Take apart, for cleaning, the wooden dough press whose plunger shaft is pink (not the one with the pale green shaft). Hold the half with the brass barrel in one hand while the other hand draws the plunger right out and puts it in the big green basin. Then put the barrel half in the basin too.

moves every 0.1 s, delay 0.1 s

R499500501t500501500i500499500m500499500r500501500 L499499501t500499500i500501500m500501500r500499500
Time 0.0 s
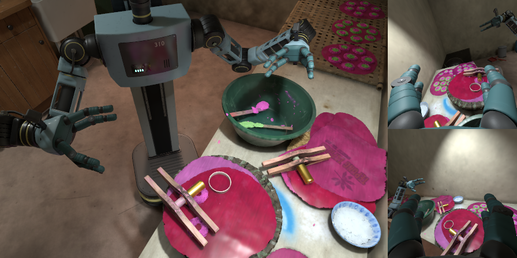C551 R449611326600507497496517402112t519434631i519566631m481566631r481434631e383667374 L573624403457507410415530543112t519566631i519434631m481434631r481566631e553673485

R502505503500502502500t500512500i500488500m500488500r500512500 Lt500488500i500512500m500512500r500488500
R507514507501505505500 Lt500488500i500512500m500512500r500488500
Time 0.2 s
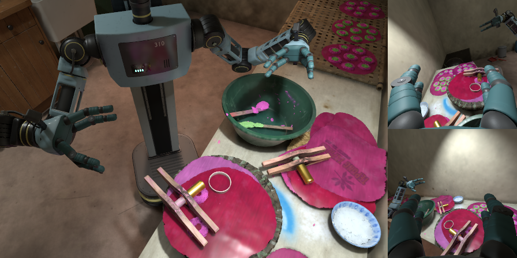C551 R449611326600507497496518402112t519435631i519565631m481565631r481435631e383667374 L573624403457507410415530543112t519565631i519435631m481435631r481565631e553673485

R513527511501508509500t500511499i500489499m500489499r500511499 Lt500489500i500511500m500511500r500489500
R519538515502512512500t500511499i500490499m500490499r500510499 Lt500489500i500511500m500511500r500489500
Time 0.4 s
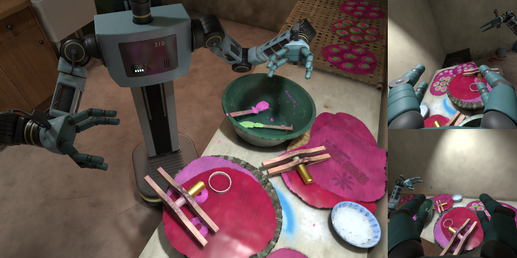C551 R451614327599511493491518402094t519445631i519555632m481555632r481445632e382667375 L573624403457507410415530543094t519555631i519444631m481444631r481556631e553673485

R522545518502514515500t500512500i500489500m500489500r500511500 Lt500489500i500511500m500511500r500489500
R523548520502515516500t500513500i500488500m500488500r500512500e490515522 Lt500489500i500511500m500511500r500489500
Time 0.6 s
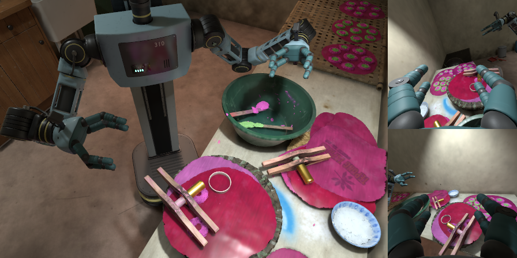C551 R456624330596521483480518404078t519454631i519548631m481548631r481452631e379672381 L573624403457507410415530543079t519547631i519452632m481452632r481548632e553673485

R523549521503515516500t500511500i500488500m500488500r500512500 Lt500489500i500511500m500511500r500489500
R522548521503515516500t500505500i500495500m500495500r500505500 Lt500496500i500510500m500510500r500490500
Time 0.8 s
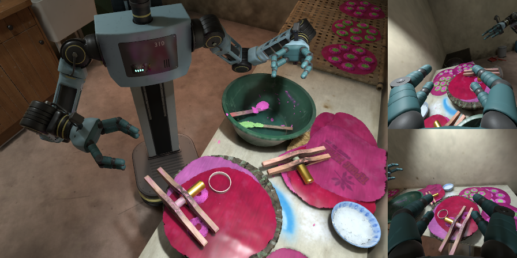C551 R459631332593529477471517406067t519460631i519543631m481543631r481457631e378673383 L573624403457507410415530543069t519542631i519456631m481456631r481544631e553673485

R521548521503514516500t500503500i500495500m500495500r500505500 Lt500496500i500504500m500504500r500496500
R520548521502514516500t500504500i500494500m500494500r500506500e501509511 Lt500497500i500504500m500504500r500496500
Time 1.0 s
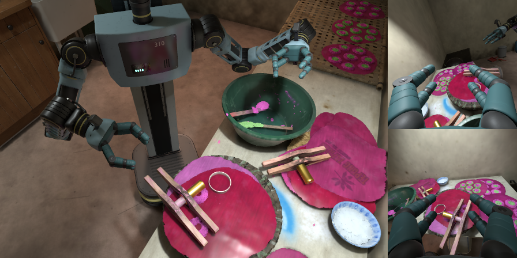C551 R463640336587538469461515409060t519463631i519539631m481539631r481461631e377675386 L573624403457507410415530543060t519538631i519462632m481462632r481538632e553673485

R519549521502515516500t500515498i500478497m500478497r500522497e507510510 Lt500489499i500515498m500515498r500485498
R517549522502515516500t500507499i500490499m500490499r500510499e511510508 Lt500499499i500502499m500502499r500498499
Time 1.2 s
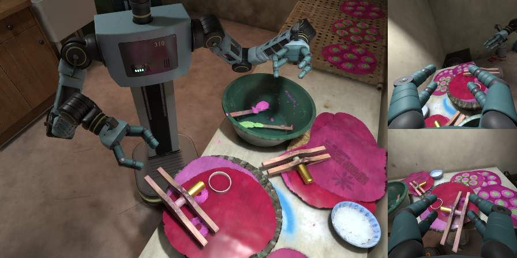C551 R468651340578549461450511414046t519469631i519532631m481532631r481468631e377678389 L573624403457507410415530543051t519534631i519466631m481466631r481534631e553673485

R515549522503515516500t500496500i500503500m500503500r500497500e514510507 Lt500501500i500499500m500499500r500501500
R514550522503515516500t500491501i500510501m500510501r500490501e517510507 Lt500504500
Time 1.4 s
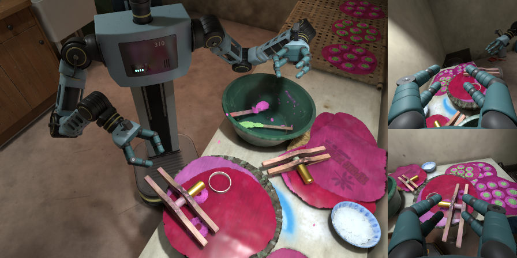C551 R470658343571555456443508418036t519473630i519526630m481526630r481475630e378678390 L573624403457507410415530543047t519533631i519469631m481469631r481531631e553673485

R513550521502514515500e516508505
R514550519502513514500e499487481
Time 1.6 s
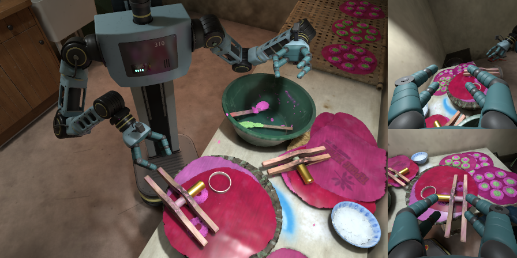C551 R472668347561562451435504424050t519466631i519533631m481533631r481467631e381680392 L573624403457507410415530543052t519535631i519466631m481466631r481534631e553673485

R511547512501510510500e485468462 Lr500501500
R507543503501506506500e480459457
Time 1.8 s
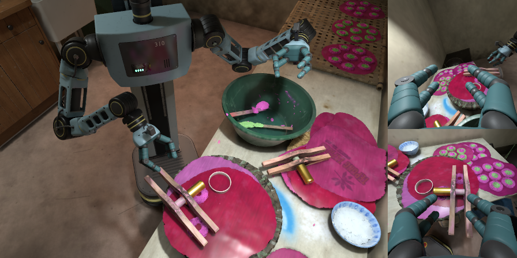C551 R475676350552567447429499429053t519465631i519535631m481535631r481465631e382680391 L573624403457507410415530543053t519535631i519466631m481466631r481534631e553673485

R502535497e483464467
R501526495e489472477
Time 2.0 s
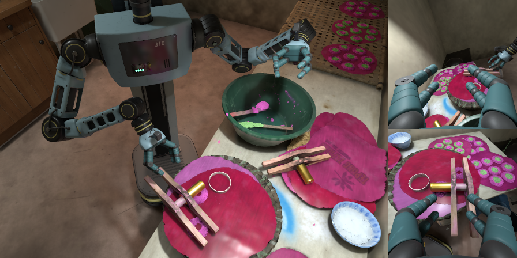C551 R477684350548568445427496432054t519465631i519535631m481535631r481465631e379673383 L573624403457507410415530543053t519535631i519466631m481466631r481535631e553673485

R500516497e494481486
R500508498501500500500e498490493
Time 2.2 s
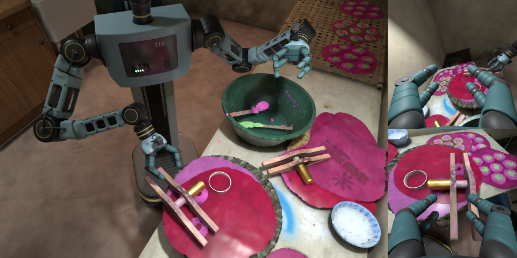C551 R477689349547569445426496432054t519465631i519535631m481535631r481465631e376668378 L573624403457507410415530543053t519535631i519466631m481466631r481535631e553673485

hold
hold
